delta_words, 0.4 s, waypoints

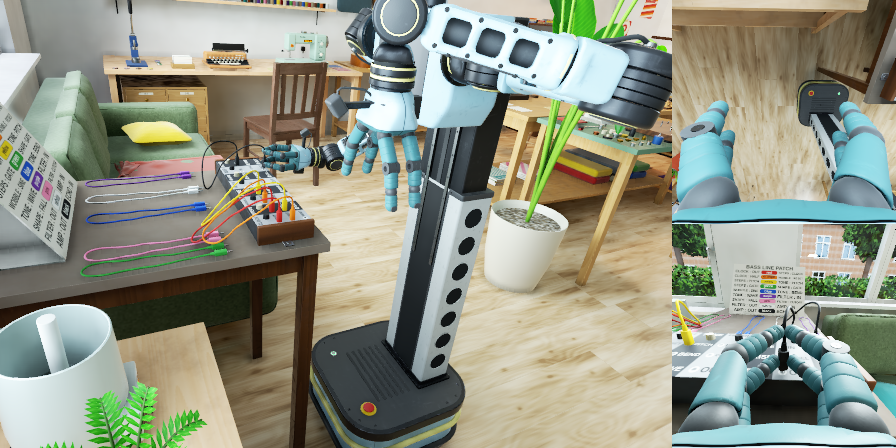R -171 442 1264, -90 -7 -43, -43 -5 90, 0, tips 18 -7 132, 19 8 132, -19 10 130, -19 -12 130. L 81 234 598, 0 100 0, -43 0 90, 112, tips 19 66 131, 19 -66 131, -19 -66 131, -19 66 131. Base. Camera 525, 4 46 89, 100 -8 0

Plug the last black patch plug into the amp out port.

R left 4 down 2 near 1 tipaway 0t500514493i500479489m500486493r500516493 L right 0 tipaway 0 B500500500
